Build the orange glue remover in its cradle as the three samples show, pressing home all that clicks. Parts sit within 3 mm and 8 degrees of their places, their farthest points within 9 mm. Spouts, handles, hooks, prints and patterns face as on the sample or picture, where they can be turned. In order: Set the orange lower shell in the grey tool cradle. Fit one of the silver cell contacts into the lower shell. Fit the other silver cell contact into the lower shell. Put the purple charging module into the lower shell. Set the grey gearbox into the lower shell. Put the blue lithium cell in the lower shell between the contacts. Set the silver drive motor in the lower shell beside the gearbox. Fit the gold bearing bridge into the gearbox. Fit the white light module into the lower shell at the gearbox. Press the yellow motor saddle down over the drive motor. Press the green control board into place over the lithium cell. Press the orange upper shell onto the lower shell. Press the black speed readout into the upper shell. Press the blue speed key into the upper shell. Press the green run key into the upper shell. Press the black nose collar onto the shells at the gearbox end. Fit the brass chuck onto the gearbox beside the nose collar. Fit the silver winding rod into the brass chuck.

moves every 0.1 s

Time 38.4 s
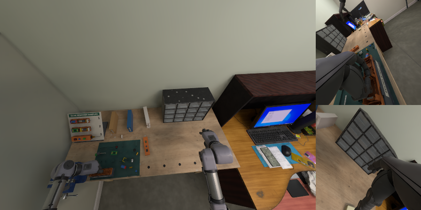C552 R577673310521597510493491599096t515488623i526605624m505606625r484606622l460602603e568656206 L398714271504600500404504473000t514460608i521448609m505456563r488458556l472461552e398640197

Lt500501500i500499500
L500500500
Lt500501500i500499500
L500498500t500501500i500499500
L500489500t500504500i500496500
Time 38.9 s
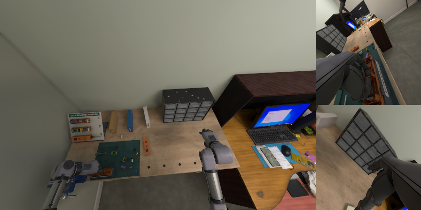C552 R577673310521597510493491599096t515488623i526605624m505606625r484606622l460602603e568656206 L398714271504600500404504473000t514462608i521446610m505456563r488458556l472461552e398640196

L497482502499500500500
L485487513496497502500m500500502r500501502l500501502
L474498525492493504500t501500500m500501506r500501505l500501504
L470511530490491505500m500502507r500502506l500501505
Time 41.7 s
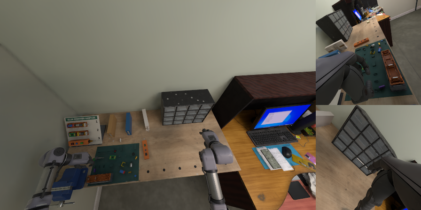C552 R576675312521597511494490599096t515488623i526605624m505606625r484606622l460602603e566658206 L381704281501598482408493461005t515468608i522440610m505456574r489460566l473462559e391638211

hold
hold
hold
hold
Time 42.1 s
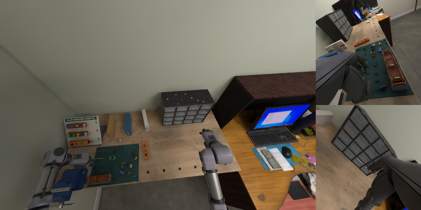C552 R578673311521597510494491599096t515488623i526605624m505606625r484606622l460602603e568656207 L384702280501598481408493461005t515468608i522440610m505456574r489460566l473462559e393636212

hold
L500502499
L500511497
L500522494499500499500
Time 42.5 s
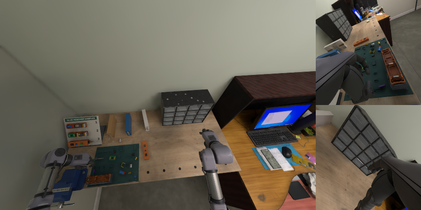C552 R576676311521597510493491599096t515488623i526605624m505606625r484606622l460602603e566658206 L381708278501598481408493461005t515468608i522440610m505456574r489460566l473462559e392639212

L499531492499500498500
L499535492499499498500
L499532493
L500524496
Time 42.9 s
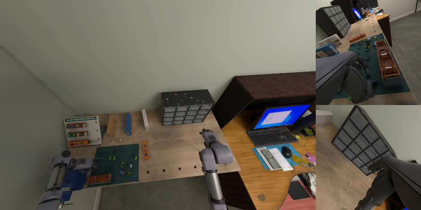C552 R578673311521597510494491599096t515488623i526605624m505606625r484606622l460602603e568656207 L383720276504598479408495460005t515468608i522440610m505456574r489460566l473462559e399639219

L499513498500500500500
hold
hold
hold
L502505501
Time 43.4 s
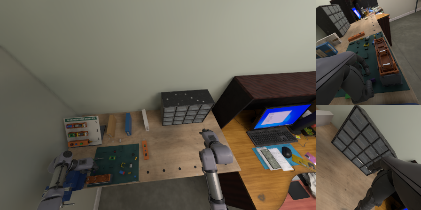C552 R576676311521597510493491599096t515488623i526605624m505606625r484606622l460602603e566658206 L381724274504598479408495460005t515468608i522440610m505456574r489460566l473462559e398641220

L503511501
L503512501500500501500
L501510500
L500505500
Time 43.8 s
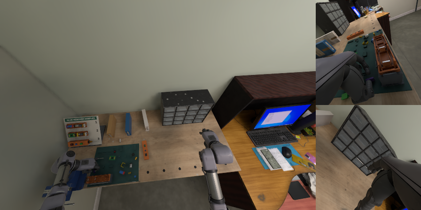C552 R578673311521597510494491599096t515488623i526605624m505606625r484606622l460602603e568656207 L384726276503598479408495460005t515468608i522440610m505456574r489460566l473462559e402639225

hold
L500500500
hold
Lt500497500i500502500
Lt500494500i499505500
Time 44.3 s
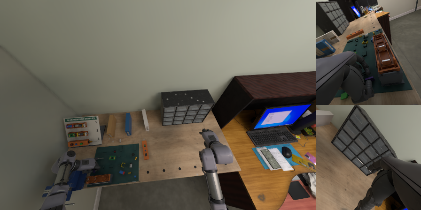C552 R578673311521597510494491599096t515488623i526605624m505606625r484606622l460602603e568656207 L384727276503598479408495460003t515467608i522441610m505456574r489460566l473462559e402639225

Lt500494500
Li499505500
Lt500497500i499505500
Lt500497500i499505500
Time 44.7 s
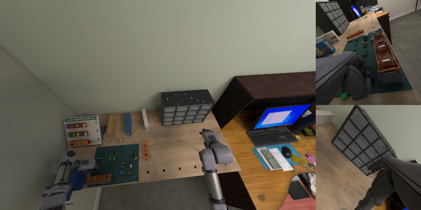C552 R578673311521597510494491599096t515488623i526605624m505606625r484606622l460602603e568656207 L384727276503598479408495460000t515462609i521447610m505456574r489460566l473462559e402639225

Lt500501499i500501499
Lt501496497i500504496m500500499r500500499l500500499
Lt502491494i499508493m500500497r500500497l500500497
Lt502488493i499511492
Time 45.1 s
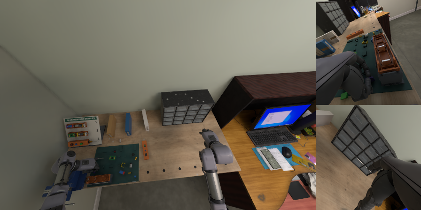C552 R578673311521597510494491599096t515488623i526605624m505606625r484606622l460602603e568656207 L384727276503598479408495460000t515461607i521448609m505456572r489460564l473462557e402639225

Li499511493m500500497r500500497
Lt503488494m500500497r500500497l500500498
Lm500500497l500500498
Lm500500497r500500497l500500498
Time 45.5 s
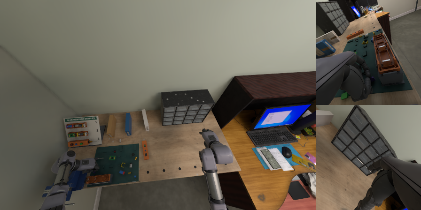C552 R576676311521597510493491599096t515488623i526605624m505606625r484606622l460602603e566658206 L382729275503598479408495460000t514461607i521448609m505456568r489460561l473462555e400641224

Lm500500497l500499498
Lm500500497r500499497l500499498
L500498500
L500494500m500500497r500499498l500499498
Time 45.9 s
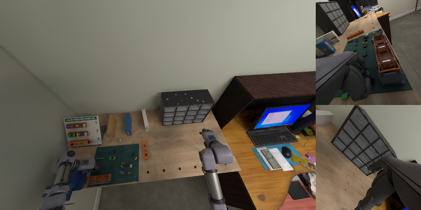C552 R578673311521597510494491599096t515488623i526605624m505606625r484606622l460602603e568656207 L384726276503598479408495460000t514461608i521448609m505456565r488459557l473461553e402639225

L500485499
L500476498
L500466492500502498500m500499499r500499499l500499499
L500457485500505497500
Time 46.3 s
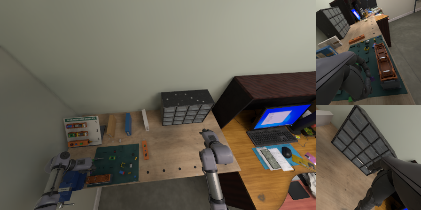C552 R578673311521597510494491599096t515488623i526605624m505606625r484606622l460602603e568656207 L384714274504598480407495463000t514461608i521448609m505456563r488458556l472460551e397639214

L500454478499506496500
L501457474499507495500
L502483477499506496500
L501514484499504497500
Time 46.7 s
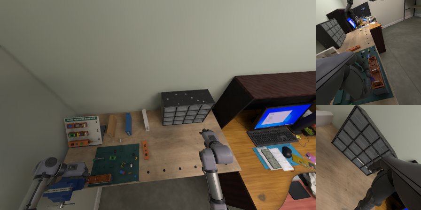C552 R576676311521597510493491599096t515488623i526605624m505606625r484606622l460602603e566658207 L382704263506597478404499471000t514461608i521448609m505455563r488458556l472460551e385634199

L502527492
L500526497
L499516500
hold
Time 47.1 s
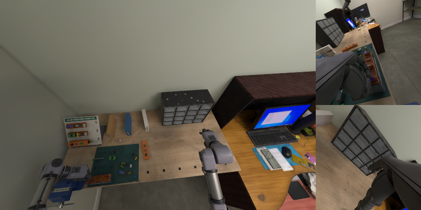C552 R578673311521597510494491599096t515488623i526605624m505606625r484606622l460602603e568656207 L385711263507597478404501472000t514461608i521448609m505455563r488458556l472460551e392636204

L500500500
hold
hold
L500501500501499499500
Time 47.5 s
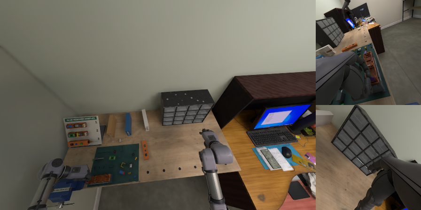C552 R578673311521597510494491599096t515488623i526605624m505606625r484606622l460602603e568656207 L385711263507597478404501472000t514461608i521448609m505455563r488458556l472460551e392636204

L499502500502499498500
L499503500502499499500
L500504500
L500500500500500500500
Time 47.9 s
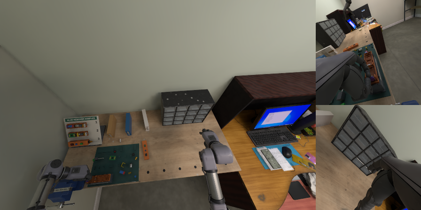C552 R576676311521597510493491599096t515488623i526605624m505606625r484606622l460602603e566658207 L382714262509598480404503471000t514461608i521448609m505455563r488458556l472460551e389638202

hold
hold
hold
hold
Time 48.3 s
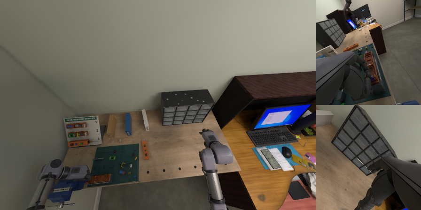C552 R576675311521597510493491599096t515488623i526605624m505606625r484606622l460602603e566658206 L382713261509598480404503471000t515461608i521448609m505455563r488458556l472460551e389638202

hold
L501499501500499498500
L501499501500499497500
L500501500
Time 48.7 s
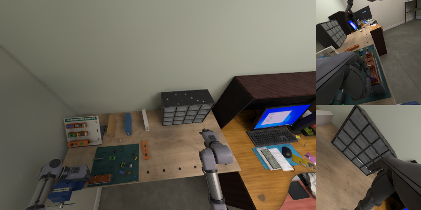C552 R576675311521597510493491599096t515488623i526605624m505606625r484606622l460602603e566658206 L383713262512597480405505470000t515461608i521448609m505455563r488458556l472460551e389638203

L500504500
hold
hold
hold
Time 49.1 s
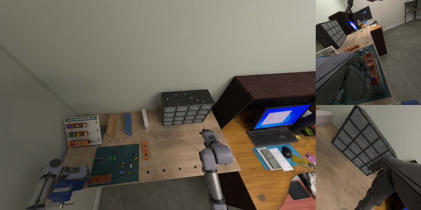C552 R576676311521597510493491599096t515488623i526605624m505606625r484606622l460602603e566658206 L383713262512597480405505470000t515461607i521448609m505455563r488458556l472460551e389638203

L501501500
L501499500
hold
hold
L500501499
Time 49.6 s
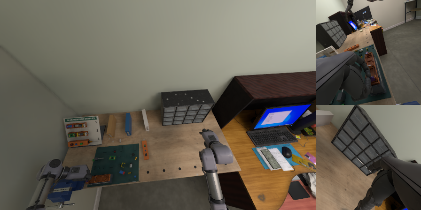C552 R578673311521597510494491599096t515488623i526605624m505606625r484606622l460602603e568656207 L385711263512597480405505470000t515461608i521448609m505455563r488458556l472460551e391635204

L500502499
hold
L500502500
hold
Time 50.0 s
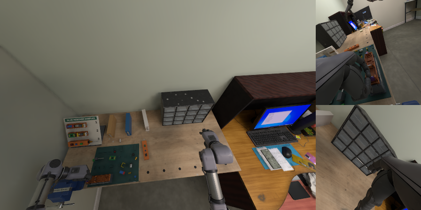C552 R576676311521597510493491599096t515488623i526605624m505606625r484606622l460602603e566658206 L383713262512597480405505470000t515461608i521448609m505455563r488458556l472460551e389638203

hold
L501500499
L501499499
L499499500
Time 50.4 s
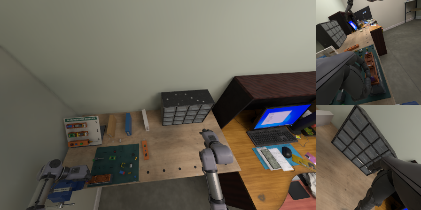C552 R578673311521597510494491599096t515488623i526605624m505606625r484606622l460602603e568656207 L385711263512597480405505470000t515461608i521448609m505455563r488458556l472460551e391635204

L498498500
hold
hold
hold
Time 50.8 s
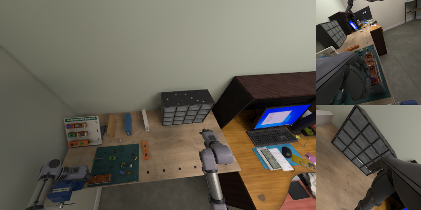C552 R578673311521597510494491599096t515488623i526605624m505606625r484606622l460602603e568656207 L385711263512597480405505470000t515461608i521448609m505455563r488458556l472460551e390635204

L501501501500501504500
L502501501500503508500
L503501500500503506500
L501501500
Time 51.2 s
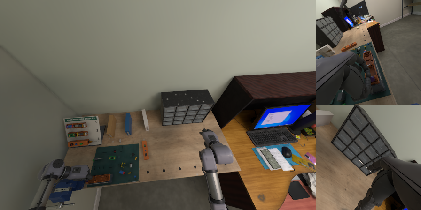C552 R578673311521597510494491599096t515488623i526605624m505606625r484606622l460602603e568656207 L385711263504598480404498473000t515461608i521448609m505455563r488458556l472460551e391636202

L499502500
L500503500
hold
hold
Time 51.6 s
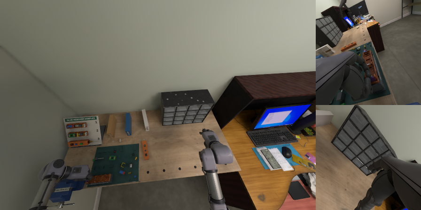C552 R576675311521597510493491599096t515488623i526605624m505606625r484606622l460602603e566658207 L383714262504598480404498473000t515461608i521448609m505455563r488458556l472460551e390639201

L500500500
hold
hold
L500501500
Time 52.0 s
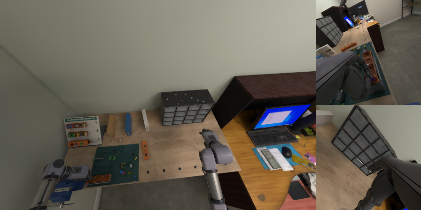C552 R576675311521597510493491599096t515488623i526605624m505606625r484606622l460602603e566658206 L383714262504598480404498473000t515461608i521448609m505455563r488458556l472460551e390639201

L500502500
Lt504488494i499512492r500499500
hold
hold
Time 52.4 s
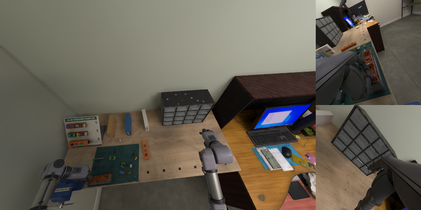C552 R576676311521597510493491599096t515488623i526605624m505606625r484606622l460602603e566658206 L383714262504598480404498473000t515461608i521448609m505455563r488457556l472460551e390639201

Lt502494497i499506496
L500500500t500500499i500500499r500501500
Lt500501500i500499500
hold
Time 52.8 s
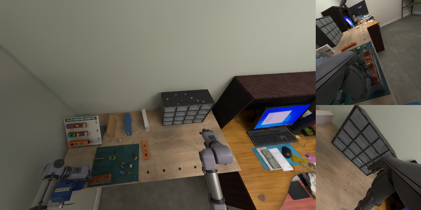C552 R578673311521597510494491599096t515488623i526605624m505606625r484606622l460602603e568656207 L385712263504598480404498473000t515462608i521447609m505455563r488458556l472460551e392637202

Lt500502500i500498500
L500498500t500505500i500494500m500501505r500501504l500502504
L500492500t500504500m500501506r500501505l500501504
L500487500m500500506r500501505l500501504
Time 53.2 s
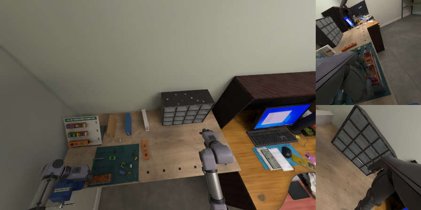C552 R578673311521597510494491599096t515488623i526605624m505606625r484606622l460602603e568656207 L385710263503598480404498473002t515466608i522442609m505456568r488459560l473461554e391636202

L500484500t501500501m500500506r500501506l500501505
L500484499m500500505r500501505
L500489500m500500504l500501503
Lm500500502
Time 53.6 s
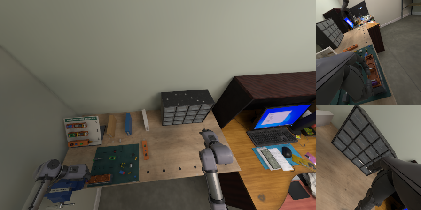C552 R576676311521597510493491599096t515488623i526605624m505606625r484606622l460602603e566658206 L383707262503598480404498473002t516466609i522441609m505456573r489460565l473462559e386635198

Lr500500501
hold
L500499500501499500500t500502500i500498501
L499492505501496500500t500506500i501495501
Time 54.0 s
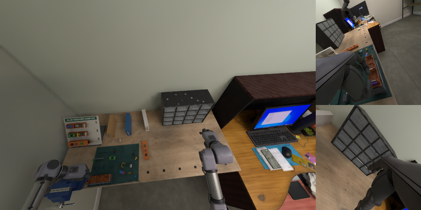C552 R578673311521597510494491599096t515488623i526605624m505606625r484606622l460602603e568656207 L385704263504598480404498472003t516466609i522440610m505456574r489460566l473462559e388632198

L498487511501490500500t500509500i501492500
L497490520503479501500i501493500
L497498525504468502500
L496502528504461503500
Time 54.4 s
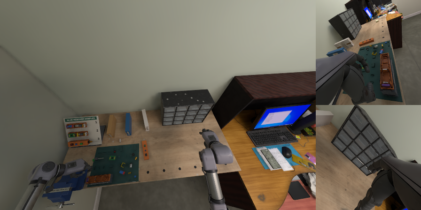C552 R576676311521597510493491599096t515488623i526605624m505606625r484606622l460602603e566658206 L381703271508599486421497438015t516474609i523433610m505456574r489460566l473462559e382631194

L497503529505459503500
L497504528505464503500
L498504525503471503500
L499502516502484502500
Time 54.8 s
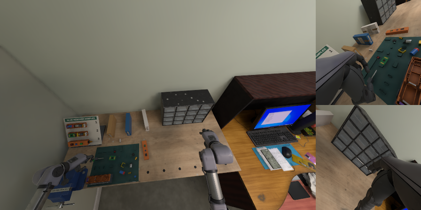C552 R578673311521597510494491599096t515488623i526605624m505606625r484606622l460602603e568656207 L383702284509599495459499409015t516475609i523432610m505456574r489460566l473462559e387632190

L500501506501495501500
hold
L500500500
B499500500
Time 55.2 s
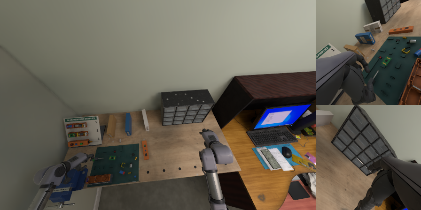C552 R578673311521597510494491599096t515488623i526605624m505606625r484606622l460602603e568656207 L383702285508600495460499408015t516475609i523432610m505456574r489460566l473462559e388633190

B492500500
B482500500
B478500500
B485500500
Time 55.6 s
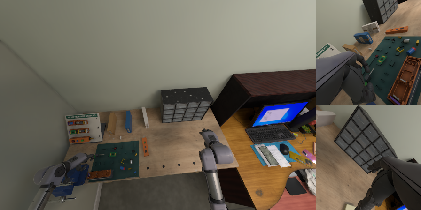C552 R579678312521597510494491599096t515488623i526605624m505606625r484606622l460602603e568660210 L383707286508600495460499408015t516475609i523432610m505456574r489460566l473462559e389636193

hold
hold
hold
hold
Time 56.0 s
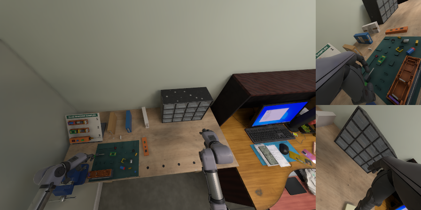C552 R577673310521597511493491599096t515488623i526605624m505606625r484606622l460602603e568656206 L382702282508600495461499408015t516475609i523432610m505456574r489460566l473462559e389632188

hold
L500501502500499500500
L499507508500492501500
L498515516501484502500
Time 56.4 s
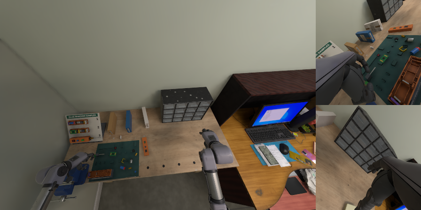C552 R577673310521597510493491599096t515488623i526605624m505606625r484606622l460602603e568656206 L381704284507600496469499405015t516475609i523432610m505456574r489460566l473462559e390634188

L499521522501475503500
L498523525501468504500
L498523526501466505500
L498523525501467505500
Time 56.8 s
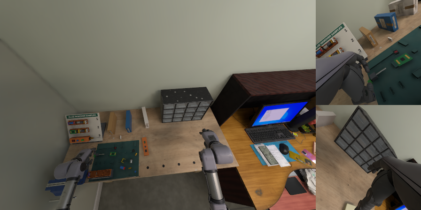C552 R577673310521597511493491599096t515488623i526605624m505606625r484606622l460602603e568656206 L380714295503600499515499401015t516475609i523432610m505456574r489460566l473462559e406645196

L499522520501476504500
L500519513501487503500
L500511506500494502500
hold
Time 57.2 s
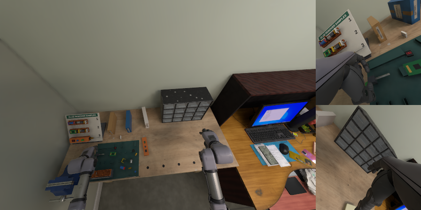C552 R578674311521597511492491599096t515488623i526605624m505606625r484606622l460602603e569657207 L381721299501600500533500406015t516475609i523432610m505456574r489460566l473462559e418651204

hold
hold
L500506501
L499511503500501501500
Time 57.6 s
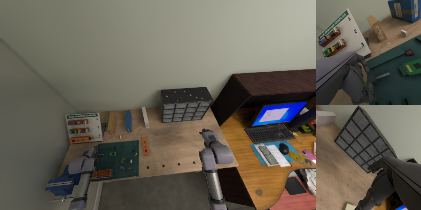C552 R577673310521597510493491599096t515488623i526605624m505606625r484606622l460602603e568656206 L380722300500600500532500405015t516475609i523432610m505456574r489460566l473462559e417650205

L499512502
L500510501
hold
hold
